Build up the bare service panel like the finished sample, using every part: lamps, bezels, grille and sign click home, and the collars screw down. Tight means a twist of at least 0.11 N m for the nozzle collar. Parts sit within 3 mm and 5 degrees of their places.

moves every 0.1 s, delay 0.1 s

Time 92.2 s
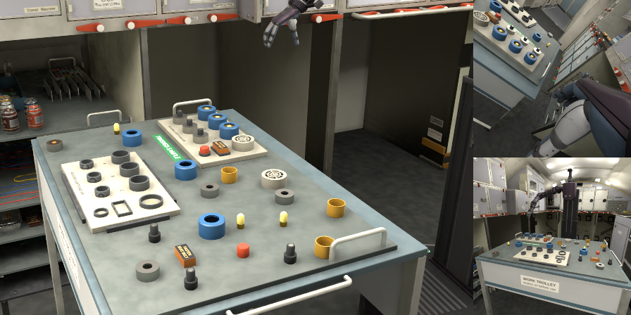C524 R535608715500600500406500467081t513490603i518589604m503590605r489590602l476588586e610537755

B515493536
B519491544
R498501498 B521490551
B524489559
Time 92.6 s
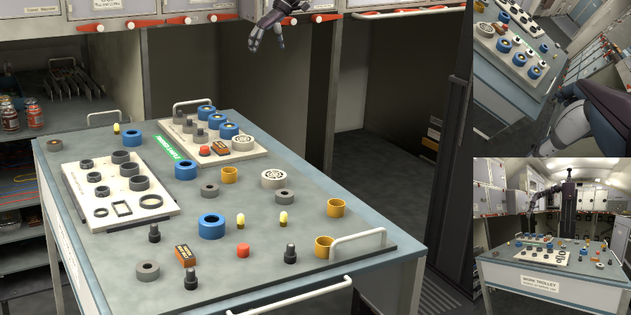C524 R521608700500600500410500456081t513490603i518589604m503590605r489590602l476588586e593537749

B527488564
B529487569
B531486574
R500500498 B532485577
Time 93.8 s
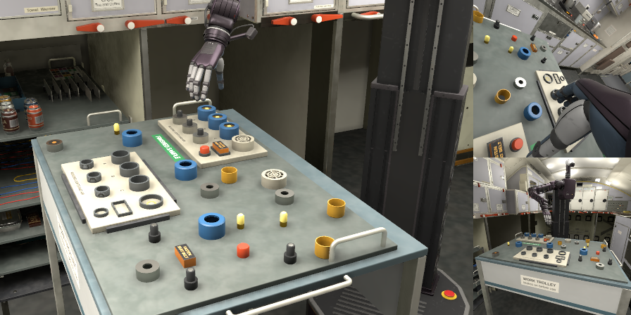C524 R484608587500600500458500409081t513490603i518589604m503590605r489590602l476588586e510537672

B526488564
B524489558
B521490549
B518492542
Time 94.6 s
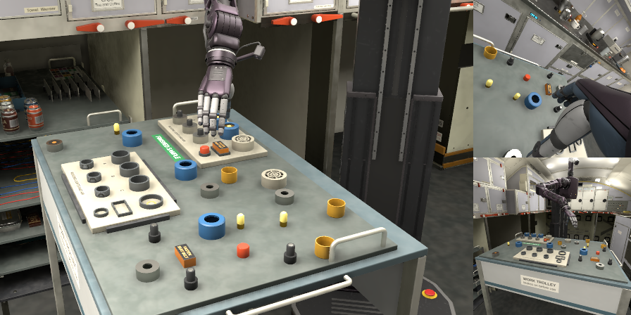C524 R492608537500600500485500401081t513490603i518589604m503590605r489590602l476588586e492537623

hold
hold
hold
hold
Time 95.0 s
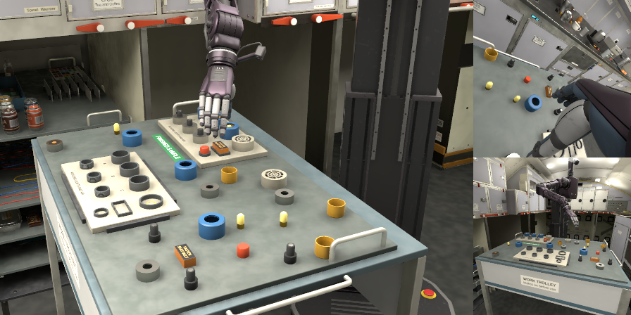C524 R493608536500600500485500401081t513490603i518589604m503590605r489590602l476588586e492537621

hold
hold
R501503500e500503500
R501507500e500507500
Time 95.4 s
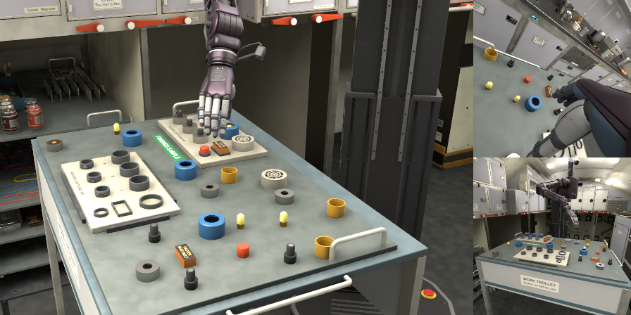C524 R493608536500600500485500401081t513490603i518589604m503590605r489590602l476588586e492537621

R502512500e500512500
R501515500e500516500
R501520500e500520500
R501524500e500524500
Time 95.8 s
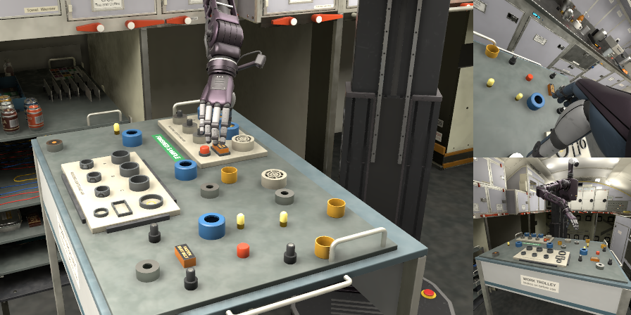C524 R493613536500600500485500401081t513490603i518589604m503590605r489590602l476588586e492542621

R501528500e501527500
R501527500e501526500
R501523500e500523500
R502521500e500522500
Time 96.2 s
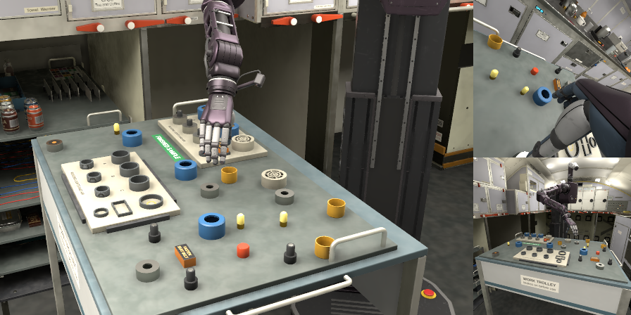C524 R493624536500600500485500401081t513490603i518589604m503590605r489590602l476588586e492552621

R502521500e500522500
R501521500e500521500
R501522500e500522500
R501521500e500521500
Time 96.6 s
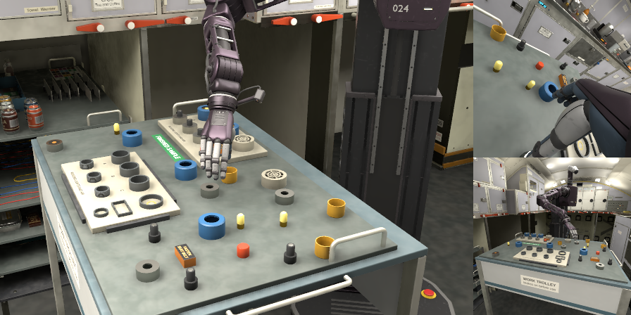C524 R493633536500600500485500401081t513490603i518589604m503590605r489590602l476588586e492561620

R501520500e500521500
R501520500e500520500
R501518500e499519500
R501520500e499521500
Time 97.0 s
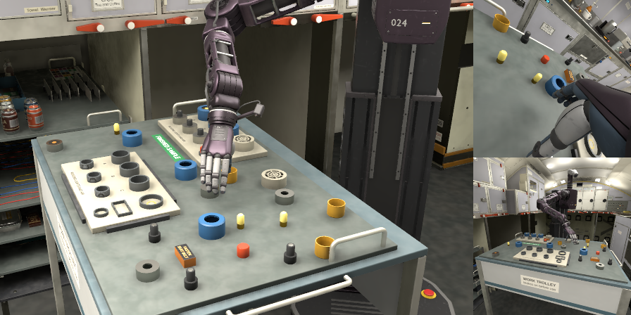C524 R493641536500600500485500401081t513490603i518589604m503590605r489590602l476588586e493569620

R501523500e500523500
R501523500e500523500
R501522500e500523500
R501523500e500523500
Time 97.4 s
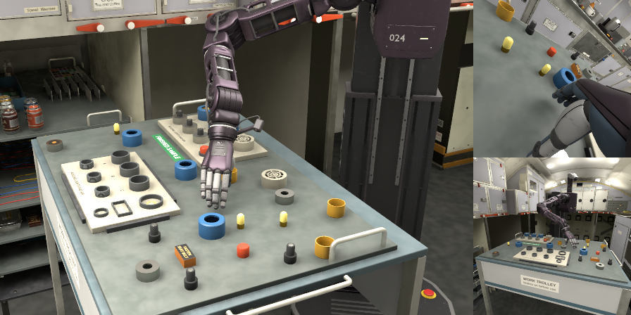C524 R493650536500600500485500401081t513490603i518589604m503590605r489590602l476588586e492578620

R501522500e500522500
R501524502e500523500
R501533502e501528499
R501542503m500502502e502532499
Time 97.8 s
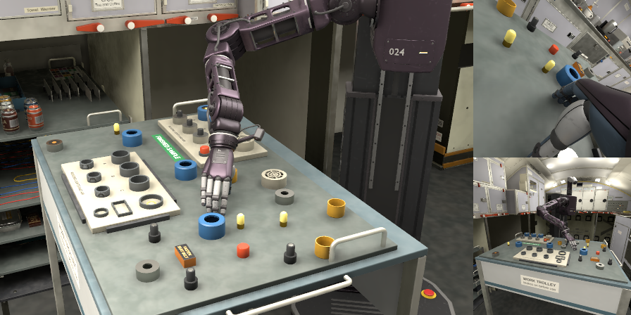C524 R493654535499600496485496401081t512487602i518589604m503587604r489590602l476588586e492585621

R497504496501500500500t501505502i500499501m501502503r500499500l500499501e498502501
R497503498501500499500t502509504m501504504e501494501
Rt503507503m501503503r500499500
Rt501507502m500501501
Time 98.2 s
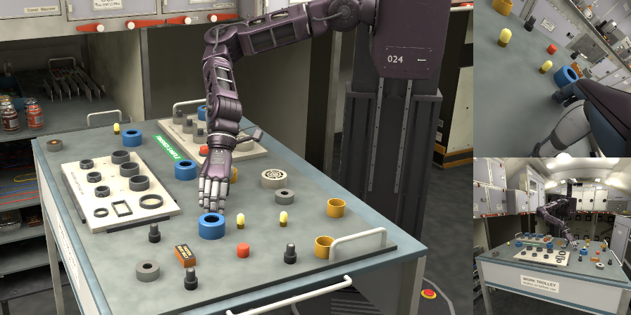C524 R491653534499600496485496401081t513488603i518586605m504588606r489589602l476587586e491587621

hold
Rt500502500m500498499
hold
Rt501501501i501502500m501498500r500487501l500496502
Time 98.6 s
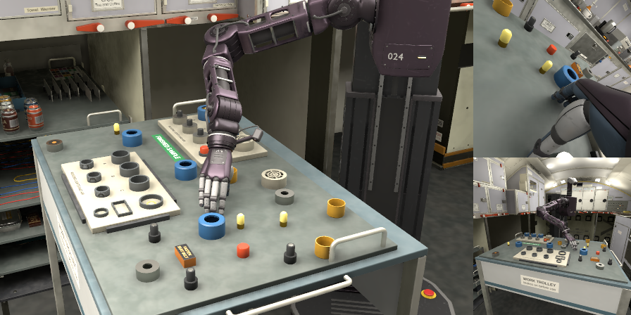C524 R492654534499600496485496401081t512489603i518586605m503590605r489589602l476587586e491586621

Rt501501501i502503499m502499500r500463493l502475505
Rt501501501r502448469l505453493
Rm502500500r502461456l506452468
Rr502484463l504473461
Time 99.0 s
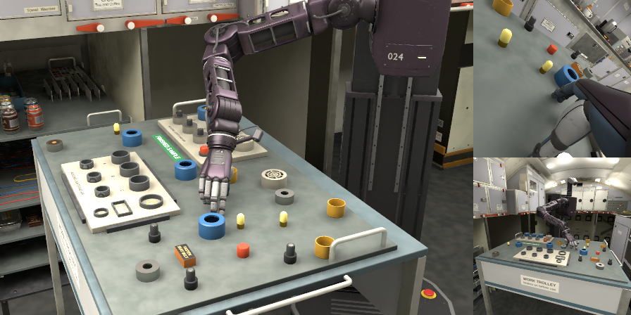C524 R492654534499600496485496401081t512488603i519589604m504590605r490540584l480548587e491586621

Rm501500501l501494475
Rl500501489
Rm501499501l500501497
R502506500t502502501r500500499l500501498
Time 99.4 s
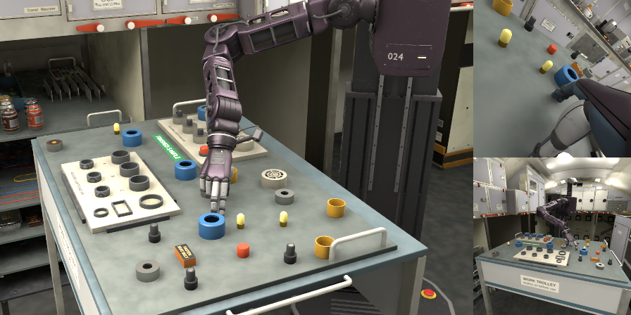C524 R492654534499600496485496401081t512488603i520589604m505590605r492533556l482532552e491586621

R504507498500501499500l500500499
R507508495501502497500m502499501e502507495
R511510491501503495500t503503501e502508490
R516513486502503493500e504512486
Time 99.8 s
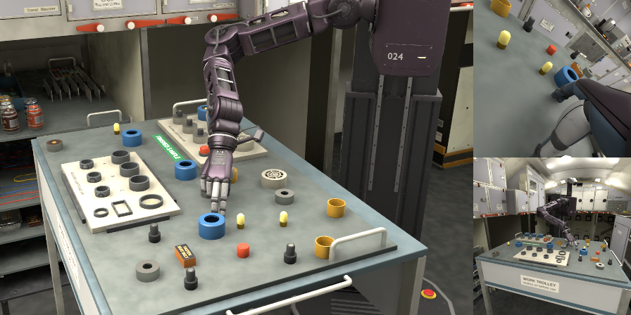C524 R493654533501600496483496402081t510487602i520589604m504590605r492533556l482533551e492587620

R521515482503504492500t505505502e506516481
R526516477505504491500e507516475
R530516472506504490500t505506503m504497502e508514469
R534515468507503490500t505507503e510512464
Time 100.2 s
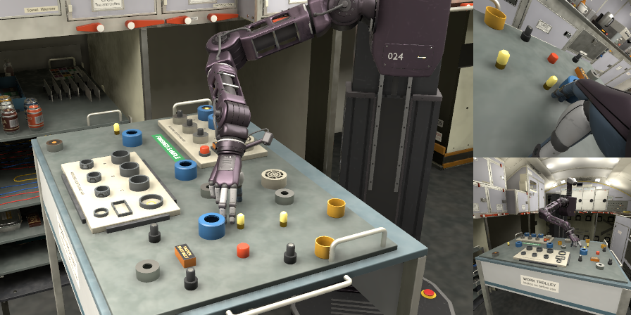C524 R499654525509599495476497403081t512488603i520589604m503593603r492533555l482533551e493590614

R537512465507503491500t503506502e511509459
R539507462508502492500m505494504e513505454
R538500460509501494500t499500500m505493505e514498452
R535491460508500496500t497497499m504492505e514488450
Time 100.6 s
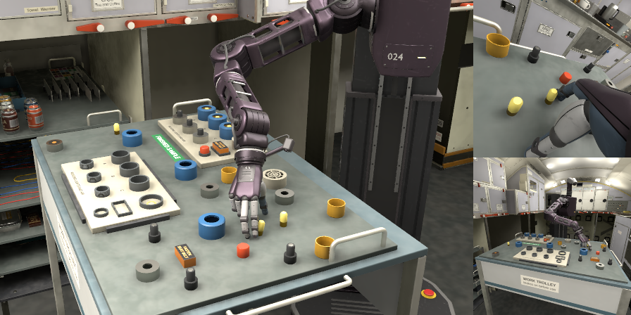C524 R512653511517598497472503404081t516494605i520589604m506592604r492533555l482533551e496593600

R531481461506501499500t497496499e514481452
R524471462504502502500e514475457
R519463465502503505500m498502498e514469461
R513461470501503507500m498504498e514467465
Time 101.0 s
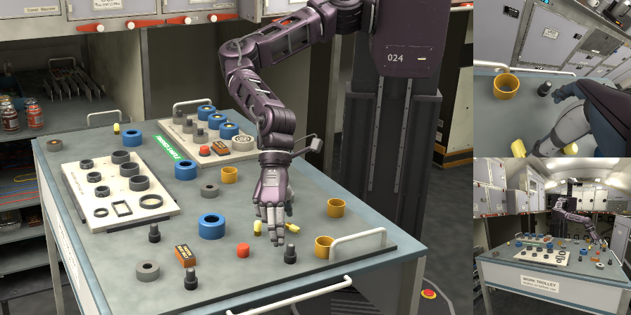C524 R523645495517598504470509405081t513490603i520589604m508586608r492533555l482533551e502586581

R508460473500504508500m497504498e513467472
R504461476499504508500e512468478
R501464480498504508500e511471482
R500468485498504507500e509476487
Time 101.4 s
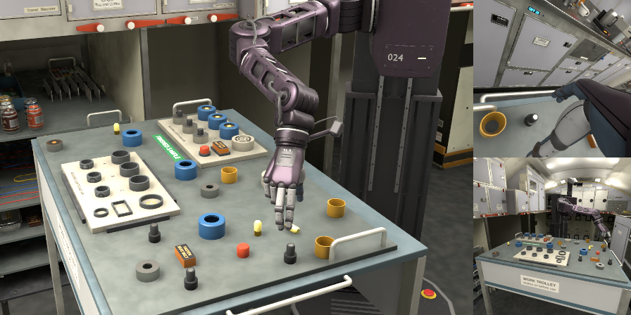C524 R525630485507600503464505407081t513490603i520589604m505590606r492533555l482533551e507574570

R499475490498504506500e507479491
R499483494
R500491497499501502500
hold
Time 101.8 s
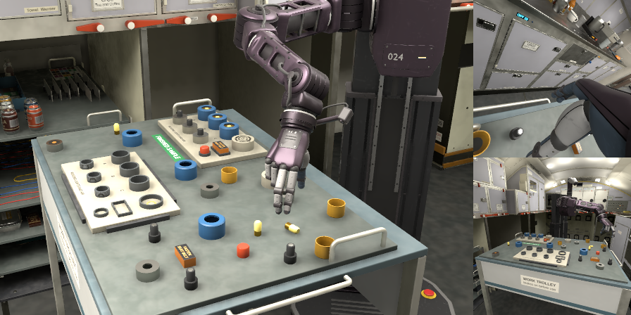C524 R524621481501600501460501408081t513490603i520589604m505590606r492533555l482533551e510565565

hold
R501499501
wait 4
R502499502
hold
hold
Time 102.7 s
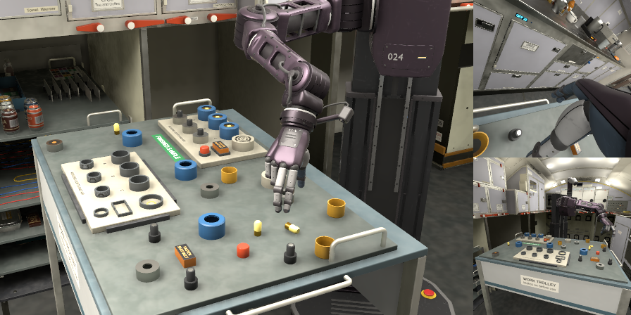C524 R524620481500600500460500409081t513490603i520589604m505590606r492533555l482533551e510565565

hold
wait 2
R502512501t500503501i500498501m500498500
R502526501t500516501i500486501m500488500
R501539500t500515501
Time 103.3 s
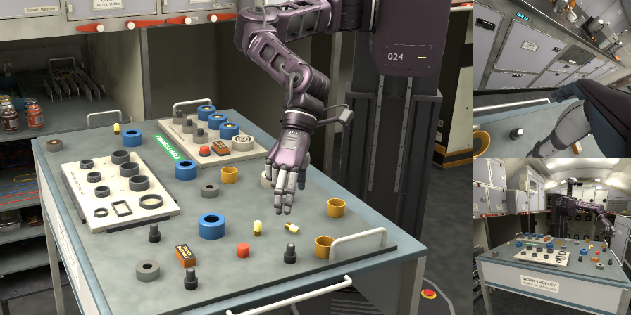C524 R525623481500600500460500409081t513492604i520588605m505588606r492533555l482533551e510565565

R500543500t500511500i500489500m500489500
R501539501t500509500i500490500m500489500e506518497
R502531502t500513500i500489500m500488500e505513498
R502516501t500512500i500490500m500488500
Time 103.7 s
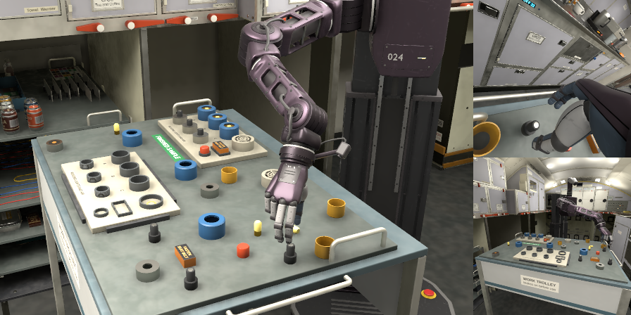C524 R524639481500600500460500409050t513508605i520570606m505572606r492533555l482533551e512574564

R502506501t500504499i500499499m500497499
Rt501520495i499490498m500489497r500501498l501500498
Rt500506499i500495499m500496499r500501500l500500499
Rt502522493i499486497m500488497r500500498l500501498
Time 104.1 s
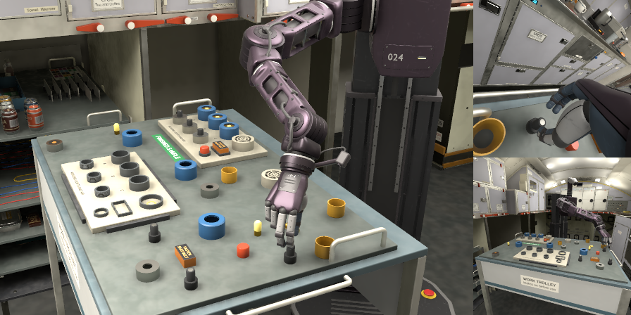C524 R525642481500600500460500409023t513525603i519560605m505561604r492534554l482533550e513575563

R501505500t499497502i501498501m500498501r500500501l500500501
R501515500t499496502i501499501m500498501
R502518501t499494504i501500502m500499502
R501511501t500500501i500497500m500497501
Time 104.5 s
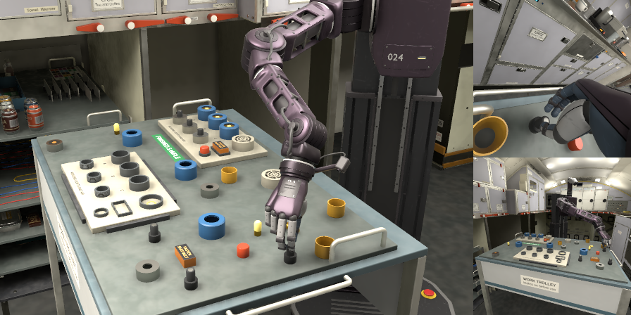C524 R525646481500600500460500408017t513527604i520555605m505556604r492534555l482533550e514577563

R501503501499500500500t500504500i500496500m500496500
Rt500505500i500495500m500495500
Rt500503500m500495500
Rt500503499i500499500m500499500
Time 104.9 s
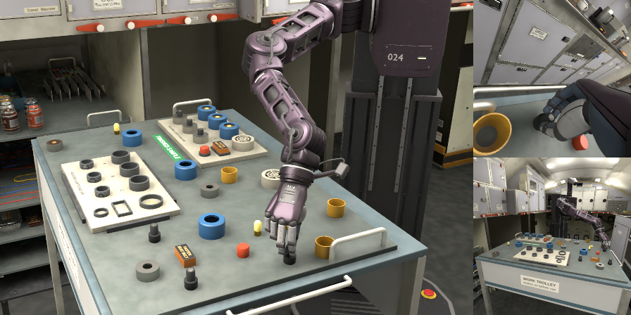C524 R525648481500600500460500409011t512528605i520551606m505552605r492534555l482533550e514579563

Rt501509497i499498499m500498498r500500498l500500498
Rt502513495i499496498m500496497l501500498
Ri499495498r500500497
Ri499493498m500494498l501500498
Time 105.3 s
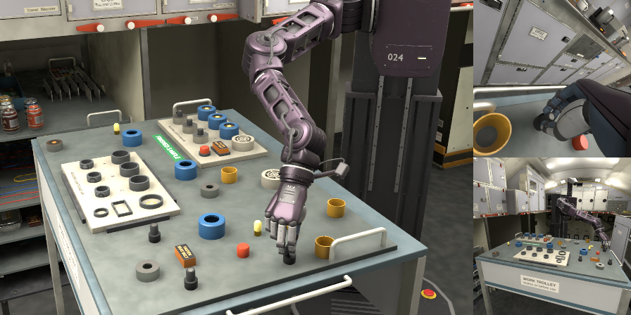C524 R525648481500600500460500409009t513530604i520552605m505552605r492534554l482533549e514579563

R499495502500501500500t501510497r500500498
R496487505500503500500r500500498l500500498
R486480511500505500500r500500498l500500498
R473478520500508501500
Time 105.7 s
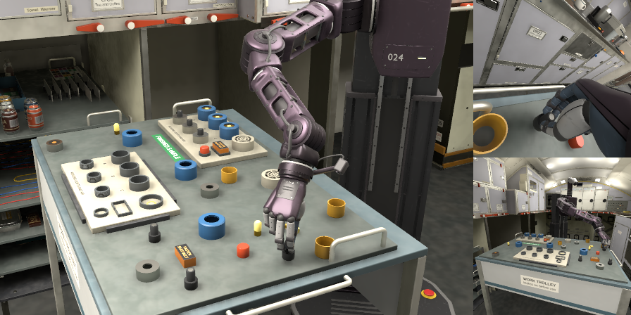C524 R523645482500600500457500410009t513530604i520551605m505552605r492534551l483533546e513578563

R463480528500510500500i499495498r500500498l500501498e474485525
R458481532500511500500
R455482534500511500500
R455483534500511500500t501511496r500501498l500501499
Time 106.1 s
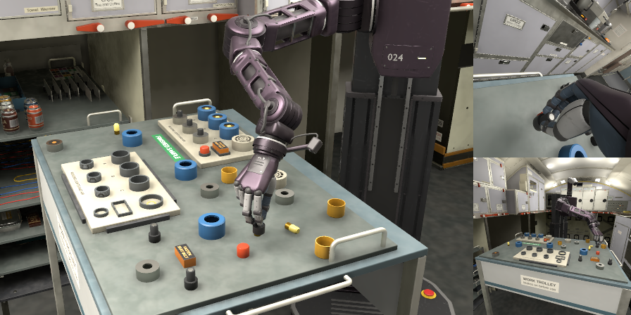C524 R508637493500600499446499416009t513530604i520551605m505552605r492534549l482534544e504572573

R454483534500510500500
R454485534501510500500
R454485534501510500500
R454485534500511500500r499501499l500501499
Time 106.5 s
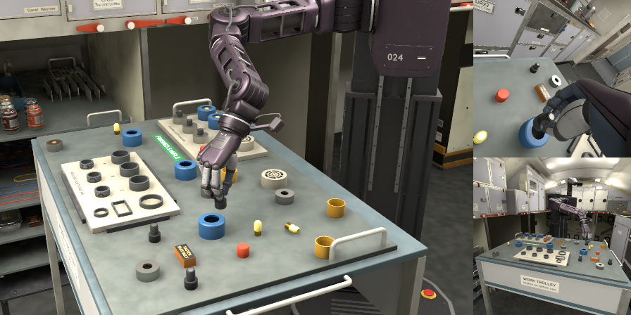C524 R490631506500600499434500425009t513530604i520551605m505552605r492535548l482534543e495569587

R454486534500510500500e489493530
R454486534500510500500e491493529
R453486534500510500500e492493528
R454488534500510501500
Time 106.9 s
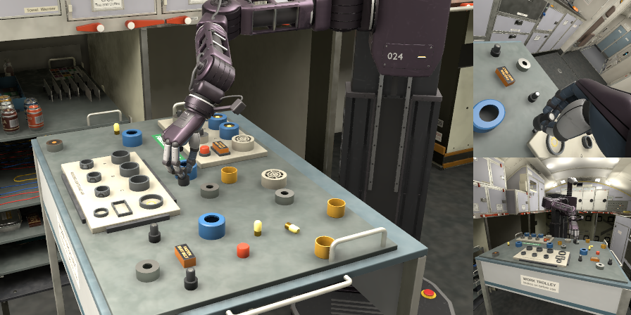C524 R471626519501600499424500435009t513530604i520551605m505552605r491536547l482535543e490566600

R453488534500510501500
R454488534501511500500
R454488534501511500500
R454489534500510500500
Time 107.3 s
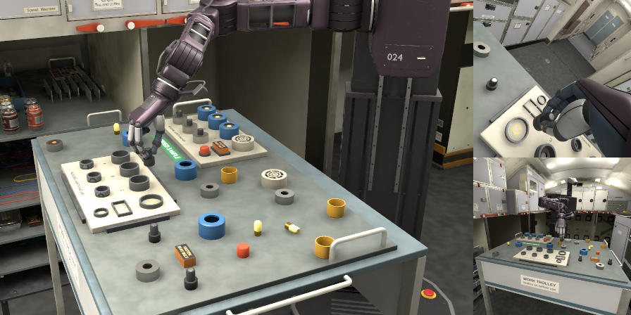C524 R452621533500600500416500446009t513530604i520551605m505552605r491536547l482535543e489565610

R453490535500510501500
R453490534500511501500
R454491533500512501500
R456493532500511500500
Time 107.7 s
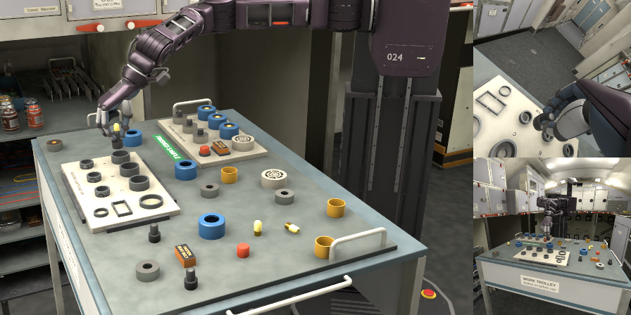C524 R432617547500600500409500459009t513530604i520551605m505552605r491536547l482535543e488565615

R462497529500510500500
R470501522500509501500
R480503514500508501500
R492502507
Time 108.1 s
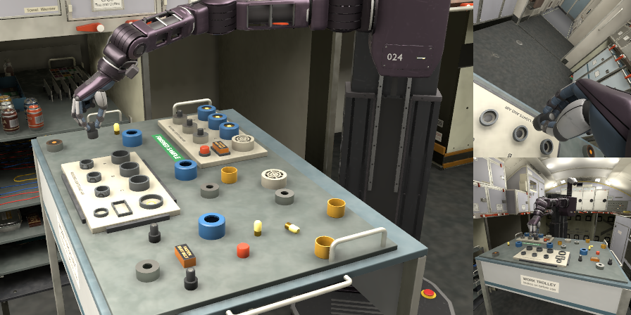C524 R418617557500600499404500472009t513530604i520551605m505552605r491536547l482535543e488565612

hold
hold
hold
hold
hold
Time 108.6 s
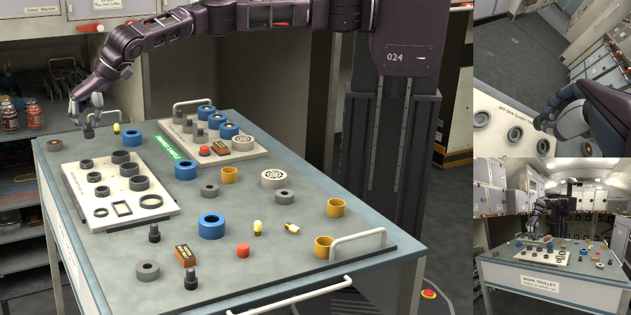C524 R416617558500600499403500474009t513530604i520551605m505552605r491536547l482535543e488566611

R502499499
hold
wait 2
R501500500
R501504500e500503497
